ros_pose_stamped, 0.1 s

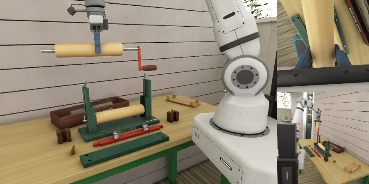R 482 -286 373, 1 0 -100, 5 -100 0, 50. Base. Camera 449 494 390, -15 -96 -24, -99 16 -2
pose: {position: {x: 0.4820, y: -0.2858, z: 0.3730}, orientation: {x: 1.000, y: 0.023, z: 0.003, w: 0.000}}
gripper: {position: 0.0503}
base: {forward: 0.0000, left: 0.0000, turn_left: 0.000}

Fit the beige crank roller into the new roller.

pose: {position: {x: 0.4423, y: -0.3210, z: 0.3828}, orientation: {x: 0.998, y: 0.058, z: 0.005, w: 0.004}}
gripper: {position: 0.0404}
